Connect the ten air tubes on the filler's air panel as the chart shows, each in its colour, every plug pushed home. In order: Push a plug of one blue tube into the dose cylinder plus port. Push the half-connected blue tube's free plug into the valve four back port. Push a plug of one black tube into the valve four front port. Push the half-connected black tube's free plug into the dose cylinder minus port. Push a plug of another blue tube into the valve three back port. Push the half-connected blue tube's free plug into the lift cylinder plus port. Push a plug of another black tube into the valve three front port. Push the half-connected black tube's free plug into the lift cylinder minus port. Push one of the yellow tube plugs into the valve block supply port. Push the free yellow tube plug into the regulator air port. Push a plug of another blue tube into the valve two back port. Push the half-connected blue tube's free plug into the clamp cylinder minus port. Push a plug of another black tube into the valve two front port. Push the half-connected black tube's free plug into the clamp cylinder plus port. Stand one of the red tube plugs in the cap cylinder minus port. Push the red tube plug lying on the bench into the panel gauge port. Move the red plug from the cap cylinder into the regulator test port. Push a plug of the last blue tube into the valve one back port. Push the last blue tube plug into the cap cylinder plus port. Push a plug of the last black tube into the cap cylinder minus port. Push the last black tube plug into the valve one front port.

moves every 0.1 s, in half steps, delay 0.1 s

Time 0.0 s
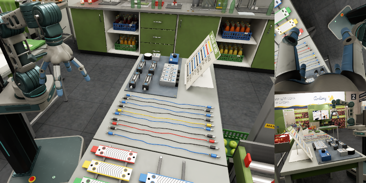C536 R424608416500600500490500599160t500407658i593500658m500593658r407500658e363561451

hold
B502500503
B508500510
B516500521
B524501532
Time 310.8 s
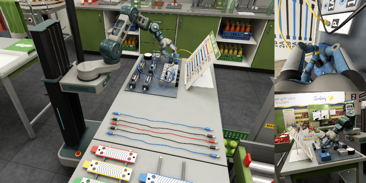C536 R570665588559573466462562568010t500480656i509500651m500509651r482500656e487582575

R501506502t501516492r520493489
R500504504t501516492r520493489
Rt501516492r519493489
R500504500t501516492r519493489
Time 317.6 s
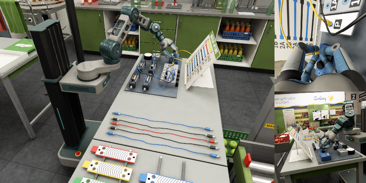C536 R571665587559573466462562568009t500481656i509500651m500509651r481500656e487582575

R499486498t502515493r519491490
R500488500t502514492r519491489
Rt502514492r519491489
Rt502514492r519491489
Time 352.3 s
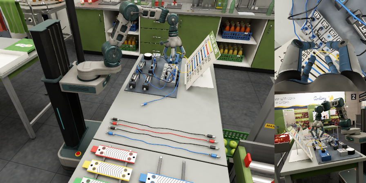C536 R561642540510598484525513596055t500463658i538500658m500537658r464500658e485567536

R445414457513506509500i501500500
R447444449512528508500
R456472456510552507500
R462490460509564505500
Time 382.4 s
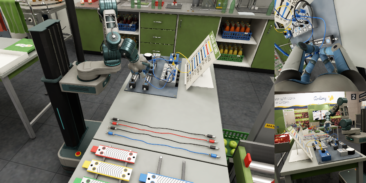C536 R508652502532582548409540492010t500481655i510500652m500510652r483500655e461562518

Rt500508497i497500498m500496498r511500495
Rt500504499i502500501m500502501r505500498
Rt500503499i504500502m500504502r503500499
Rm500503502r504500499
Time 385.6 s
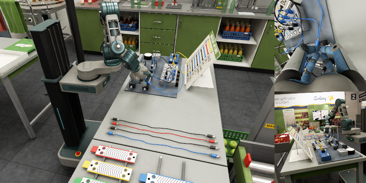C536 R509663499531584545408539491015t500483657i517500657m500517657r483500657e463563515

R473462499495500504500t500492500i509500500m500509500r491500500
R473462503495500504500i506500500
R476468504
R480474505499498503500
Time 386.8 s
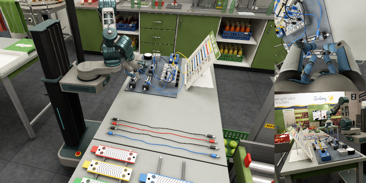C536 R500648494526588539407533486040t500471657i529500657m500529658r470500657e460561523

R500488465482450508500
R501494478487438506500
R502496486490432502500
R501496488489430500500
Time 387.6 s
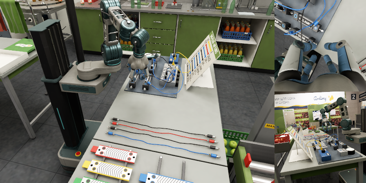C536 R500645485491596527456521412042t500470657i531500657m500530658r470500657e464562522

R501496497491430495500e504500529
R501498497491430495500
R502498499491430495500
R501496497493430494500
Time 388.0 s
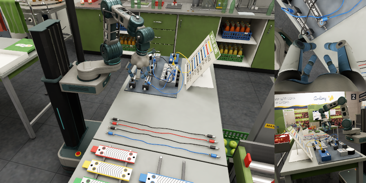C536 R500645484484598515507516402042t500470657i531500657m500530658r470500657e464562527

R501498497495432494500
R500498500495432494500
R500498500497430493500
R503498501499430492500
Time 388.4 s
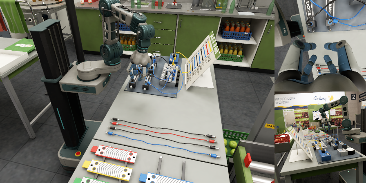C536 R500644483485599504555511417042t500470657i531500657m500530658r470500657e460561530

R503498501500430491500
R501498502500430491500
R501498502502432490500
R502498504503432492500
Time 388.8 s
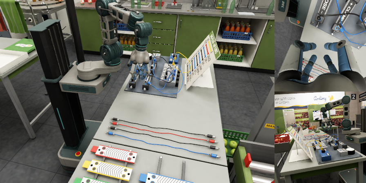C536 R501644483492600497590506456042t500470657i531500657m500530658r470500657e455561533

R503498503504432494500
R503496503506430493500
R503496503508430494500
R502498505508432494500
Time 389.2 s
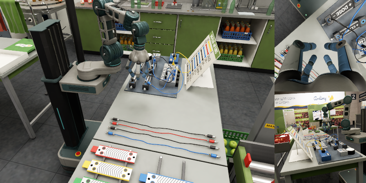C536 R501643484498600498600502507042t500470657i531500657m500530658r470500657e452562534

R505498506509432496500
R505498506509432496500
R507498506510432498500
R507498506510432498500
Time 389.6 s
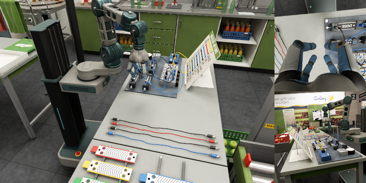C536 R502643486500600505584497555042t500470657i531500657m500530658r470500657e451562530

R508498507511432500500e514496478
R509498509512432501500
R509500511510432502500
R509500511511432504500
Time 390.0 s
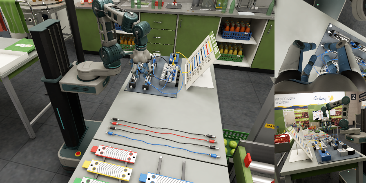C536 R504642488494599512540491591042t500470657i531500657m500530658r470500657e454561525

R512498512511432506500
R513498514510432507500
R514498516510432508500
R514498518509432511500
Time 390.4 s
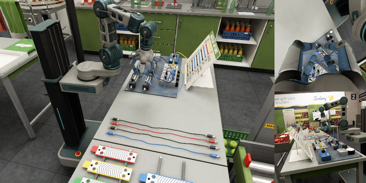C536 R506642491484598514497486599042t500470657i531500657m500530658r470500657e458561518

R519500522508432512500
R525502531507438516500
R545502552511462530500
R568506573515486544500
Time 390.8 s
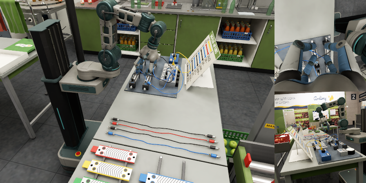C536 R510641497467594508455476586042t500470657i531500657m500530658r470500657e469562511

R576516576514498546500
R564524563510500542500
R543530542508502533500
R529534524508502527500
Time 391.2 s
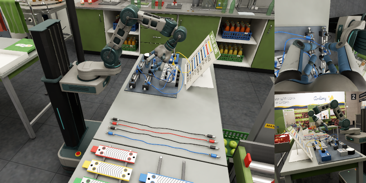C536 R524644511439578514463456582042t500470657i531500657m500530658r470500657e499574517

R515524513505502515500
hold
R499500498500500500500
R499500498
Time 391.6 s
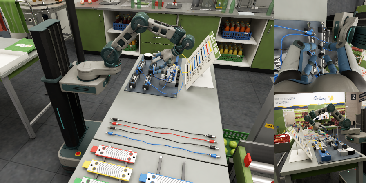C536 R526648514432571517469450581042t500470657i531500657m500530658r470500657e504579517

hold
R498500496i499500500m500499500r501500500
R493508484t500504499i493500498m500493498r507500498
R486520469t500499500i499500500m500499500r501500500
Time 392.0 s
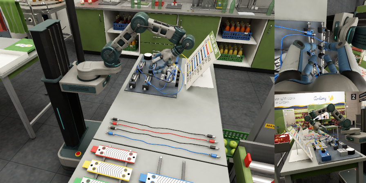C536 R526648513431571517468450581042t500470657i530500657m500530658r470500657e504579516

R483530462502502505500t500505498i492500497m500491497r508500497
R481534463504504514500t500500501i502500501m500502501r498500501
R485542467505504520500
R486546473506504524500
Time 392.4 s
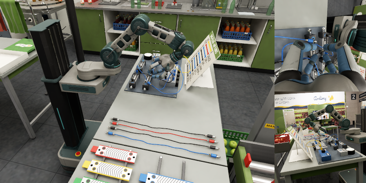C536 R522655506427566519473447580034t500472657i526500656m500525656r475500656e507583508

R487548482509504525500
R491548489509504525500
R494540496506504519500
R495530498503504512500
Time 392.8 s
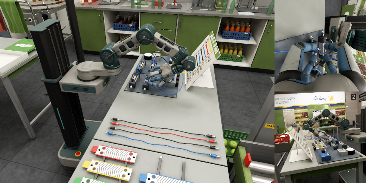C536 R520665502417550525486439578038t500471658i529500657m500529658r472500657e515596503

R496516500
hold
hold
Rr499500500
Rt500501500m500499500
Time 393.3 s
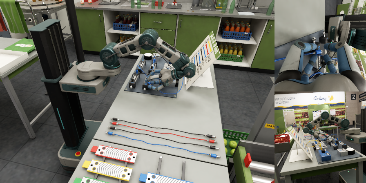C536 R519667502416547526489438577038t500471658i529500657m500529658r472500657e516598503

R499498503t500504498i495500498m500494498r505500498
R497496503t500506498i492500497m500491497r508500498
R497496503
R495496504r506500498
R495496504r505500498
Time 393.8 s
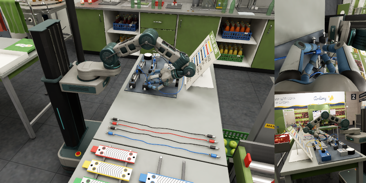C536 R520667502416548526489438578029t500473657i522500655m500520655r476500656e516597503

Rt500505498
Ri499500500
hold
hold
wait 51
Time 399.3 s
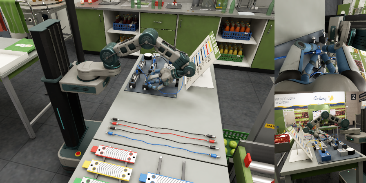C536 R520667502416548526489438578028t500473657i521500655m500520655r477500656e516597503

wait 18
R495492502
R496490502
R495492502t500505499
hold
hold
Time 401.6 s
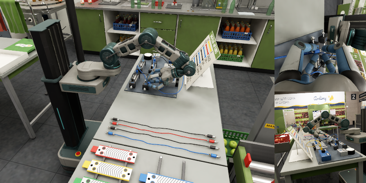C536 R520666502416548526488438578027t500474657i521500655m500520655r480500655e515596503

Rt500500501i506500503m500506503r494500503
hold
hold
R496496502t500495500i507500501m500508501r492500501
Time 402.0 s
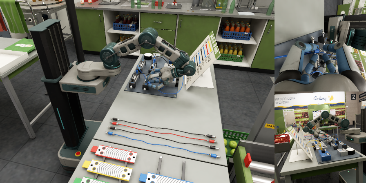C536 R520666502416548526488438578033t500473658i525500657m500525657r475500657e515596503

R500494500t500499500i502500500m500502500r498500500
R498494501
Rt500502500
R496498502t500502500i499500500r501500500
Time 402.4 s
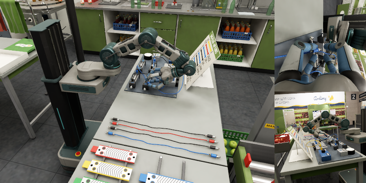C536 R519665503416547526489438578038t500471658i528500657m500527657r472500657e515596503

hold
Rt500503499
hold
Rt500504499
R500496500
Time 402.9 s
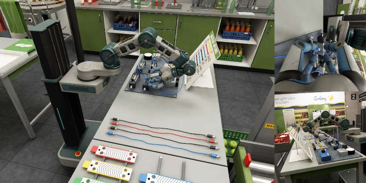C536 R519665502416548526489438578037t500471658i527500657m500527657r473500657e515596503

R502494499t500504499
R497496499t500501500
R492500501m500499500
R488502503i499500500r501500500
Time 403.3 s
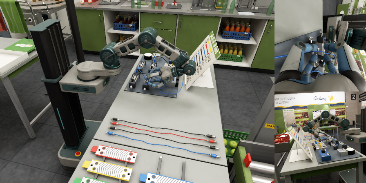C536 R519664502416547526489438577034t500474657i527500657m500527657r473500657e515595503

R488502503t500502500i496500500m500497500r504500500
R492504501t500504499i494500498m500494498r506500498
R498504501t500508497i488500495m500488495r512500495
R500504500t500512495i482500492m500482492r518500492
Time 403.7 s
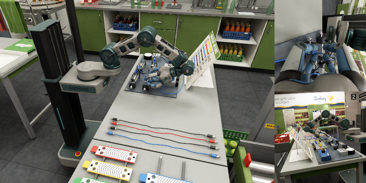C536 R517665503416547526489438577024t500478656i522500656m500521656r478500656e514594503

R500506500i486500493r515500493
R500506500t500506497i494500497m500493497r508500496
R500506500t500507497i498500499m500497499r508500496
R500506500t500509496i496500498m500495498r510500495
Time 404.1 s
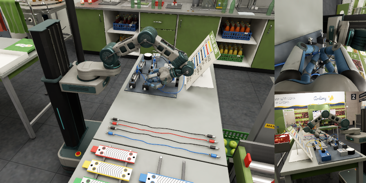C536 R517665503416547526489438577011t500481655i512500651m500511651r484500653e514595503

R500508500t500510496i493500497m500493497r512500495
Rt500511495i491500496m500492495r514500493
Rm500492495
Rt500511495
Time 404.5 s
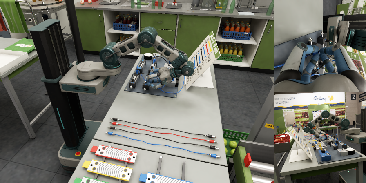C536 R517666503416547526489438577009t500482655i510500651m500510651r485500654e515595503

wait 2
R500500500
hold
R500502500
hold
